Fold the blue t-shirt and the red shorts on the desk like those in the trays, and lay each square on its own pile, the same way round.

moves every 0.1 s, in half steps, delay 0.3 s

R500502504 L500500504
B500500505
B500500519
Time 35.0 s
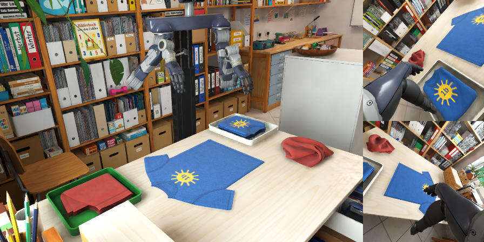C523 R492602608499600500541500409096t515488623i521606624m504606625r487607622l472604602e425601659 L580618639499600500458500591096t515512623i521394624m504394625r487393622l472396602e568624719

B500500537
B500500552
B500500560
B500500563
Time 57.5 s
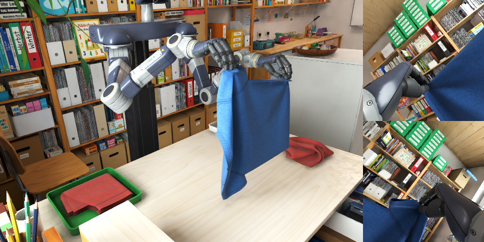C523 R538547464550565443543424452000t515539626i522552626m504550627r487547621l472549609e432578504 L600572520549567444455574550000t516461625i522447626m505449626r488453622l472451609e531613610

R493502504
hold
hold
R498500505
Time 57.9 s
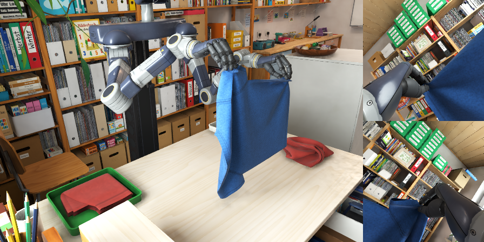C523 R538547464550565443543424452000t515539626i522552626m504550627r487547621l472549609e432578504 L600572520549567444455575550000t516461625i522447626m505449626r488453622l472451609e530613610

hold
hold
hold
hold
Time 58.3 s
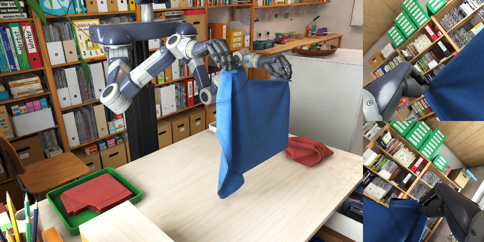C523 R537547464550565443543424452000t515539626i522552626m504550627r487547621l472549609e432578504 L600572520549567444455574550000t516461625i522447626m505449626r488453622l472451609e530613610

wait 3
R501494502497500499500 L501494502499500498500
R504488498 L504488498
R504482495499500498500 L506482494498500496500
R508478494498500496500 L507480492495500496500
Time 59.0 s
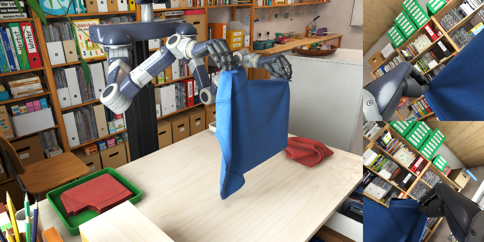C523 R537547464550565443543424452000t515539626i522552626m504550627r487547621l472549609e432579504 L600572520549567444455574550000t516461625i522447626m505449626r488453622l472451609e530613610

R510476490496500497500 L510476490495500496500
R513474486496500497500 L513476486495500496500
R517474484496500497500 L517474484493500495500
R519478481495500496500 L519478481493500495500
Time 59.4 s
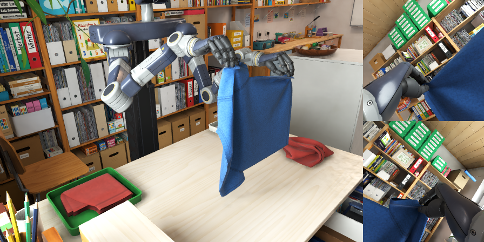C523 R539543463551563442542422453000t515539626i522552626m504550627r487547621l472549609e433577503 L602568518551565443457576548000t516461625i522447626m505449626r488453622l472451609e532611608

R523484476495500496500 L523484476495500496500
R526492472495500496500 L525492471495500496500
R531500465495500496500e544482506 L529500466494500494500
R533504464495500496500 L533504464495500496500
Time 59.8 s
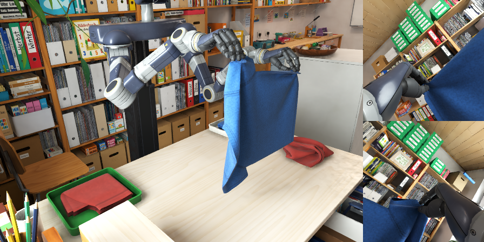C523 R543538458552560440540420455000t515539626i522552626m504550627r487547621l472549609e437573503 L606563514553560440460580545000t516461625i522447626m505449626r488453622l472451609e535607605

R523506474 L525508475496500497500
R510510493 L510508490
R493512508 L493512508
R480514522 L480514522500500500500
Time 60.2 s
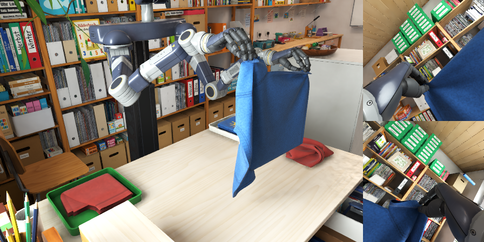C523 R550538450554557438538418457000t515539626i522552626m504550627r487547621l472549609e441571503 L613563505554557438462582543000t516461625i522447626m505449626r488453622l472451609e538603602

R471516531503500501500 L472518533501500502500
R468520538 L468520538504500503500
R465524544504500503500 L465524541504500503500
R463526545505500504500e488516504 L463526545505500504500
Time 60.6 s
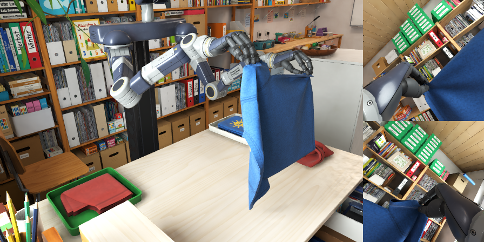C523 R550540450554556438538417458000t515539626i522552626m504550627r487547621l472549609e441573504 L613565505554556438463583542000t516461625i522447626m505449626r488453622l472451609e537604603

R463526545503500505500e488512502 L461528546505500504500
R462526543503500505500 L462526543504500503500
R464524539504500503500 L466526539504500503500
R470524537504500503500 L469524535504500503500
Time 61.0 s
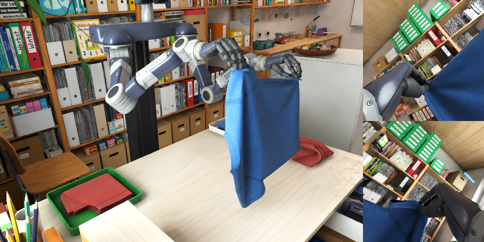C523 R543545458553559439539419456000t515539626i522552626m504550627r487547621l472549609e435579505 L606570514553559439461581544000t516461625i522447626m505449626r488453622l472451609e532611609

R473526535505500504500 L471526534504500503500
R471526536505500504500 L472526533505500504500
R471524534504500503500 L472526533
R471524534504500503500e492512506 L471526534504500503500
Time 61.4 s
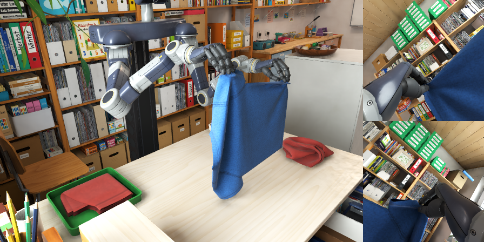C523 R535551466552561441541421454000t515539626i522552626m504550627r487547621l472549609e430585506 L599576522552562441459579546000t516461625i522447626m505449626r488453622l472451609e526617615

R472526533505500504500 L471528534505500504500
R473528535 L472528533
R472530533504500503500 L474530532504500503500
R474530532505500504500 L474530532504500503500
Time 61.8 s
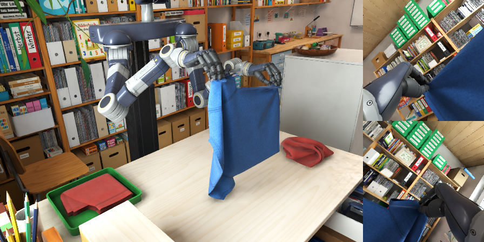C523 R530556472551564442542423452000t515539626i522552626m504550627r487547621l472549609e426590508 L593581528551564442457577548000t516461625i522447626m505449626r488453622l472451609e521622621

R473528530 L473532530505500504500
R474530532502500504500 L473532530
R474532532505500504500e491514509 L473532530504500503500
R476532531 L473532530504500503500
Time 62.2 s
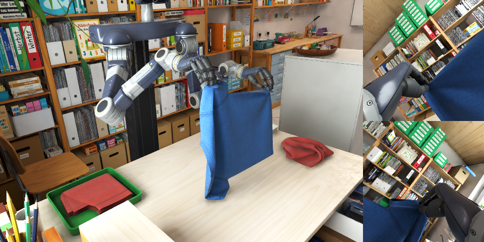C523 R524563480549567444544426449000t515539626i522552626m504550627r487547621l472549609e422595512 L587587535549567444455574550000t516461625i522447626m505449626r488453622l472451609e515625628

R475532529504500503500 L475534529504500503500
R475534529502498504500 L475536529502500504500
R477534528502500504500 L476536527502500504500
R477534528504500503500 L476536527504500503500
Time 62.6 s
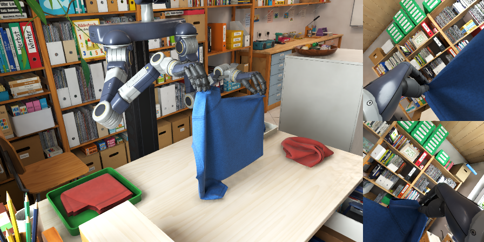C523 R518569486547569446546428448000t515539626i522552626m504550627r487547621l472549609e417600516 L581594541548570446454572552000t516461625i522447626m505449626r488453622l472451609e509627636

R478534527504500503500e491514516 L477536526504502503500
R479534525502500504500 L477534526
R481532524502500504500 L481532524503500501500
R484528520 L484528520504500503500
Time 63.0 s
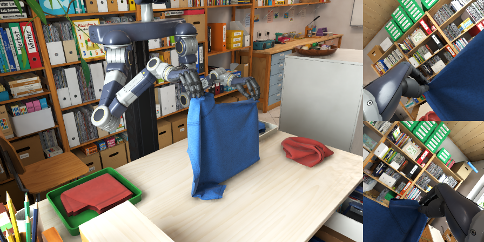C523 R513577491546571448547430446000t515539626i522552626m504550627r487547621l472549609e413607523 L577602547546572448452570553000t516461625i522447626m505449626r488453622l472451609e502628644

R484524517502500504500 L486524517
R488522516 L488520516
R490518512 L490516512
R492514511 L493514508
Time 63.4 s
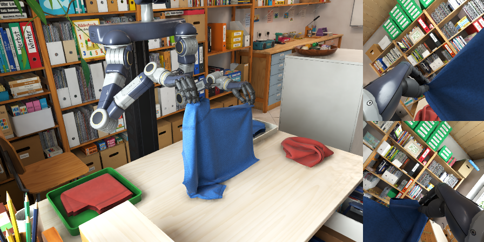C523 R509583496545573449548432445000t515539626i522552626m504550627r487547621l472549609e409612530 L573608551545574449451568555000t516461625i522447626m505449626r488453622l472451609e496628651

L494510506
hold
R497504504
hold
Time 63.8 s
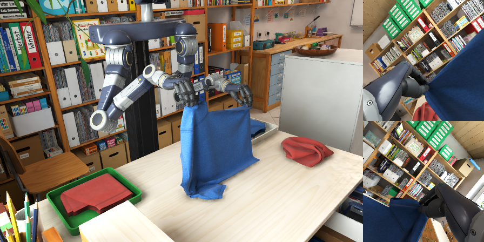C523 R507586498544574449549433445000t515539626i522552626m504550627r487547621l472549609e407615534 L571611553544574449451567555000t516461625i522447626m505449626r488453622l472451609e493627654

hold
hold
hold
L497504504
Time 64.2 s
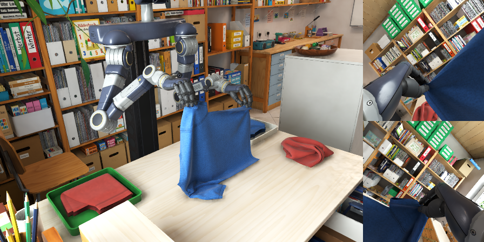C523 R507587498544574449549433445000t515539626i522552626m504550627r487547621l472549609e407615534 L571612553544574449451567556000t516461625i522447626m505449626r488453622l472451609e493627655

hold
hold
L497502504
hold
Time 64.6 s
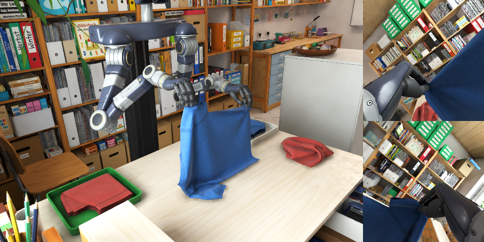C523 R507587498544574449549433445000t515539626i522552626m504550627r487547621l472549609e407615534 L571612553544574449451567555000t516461625i522447626m505449626r488453622l472451609e493627655

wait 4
Re514496488
Re530514513
Re544530535
Re548530542
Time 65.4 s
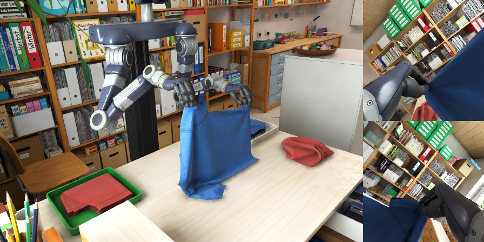C523 R507587498544574449549433445000t515539626i522552626m504550627r487547621l472549609e407615534 L571612554544574449451567556000t516461625i522447626m505449626r488453622l472451609e493627655

R498504505500498500500e545522537
Re543516529
R497504504500500500500e538510520
Re534506513
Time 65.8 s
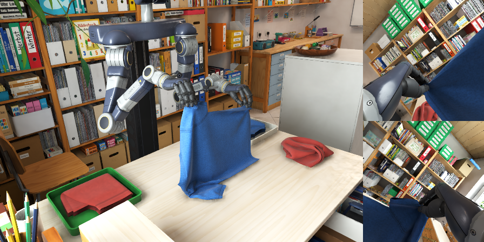C523 R507586498544574449549433445000t515539626i522552626m504550627r487547621l472549609e413622545 L571612554544574449451567556000t516461625i522447626m505449626r488453622l472451609e493627655

Re532502508
Re529502503
Re530500500
Re529500498
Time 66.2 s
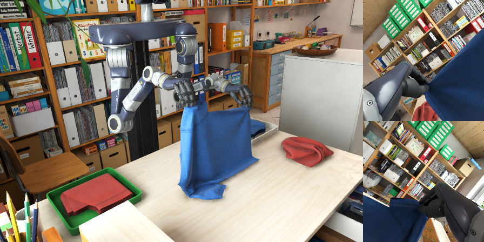C523 R508587498544574450549433445000t515539626i522552626m504550627r487547621l472549609e420626556 L571612554544574449451567555000t516461625i522447626m505449626r488453622l472451609e493627655

Re528498497
Re528498497
Re528498497
Re530498497
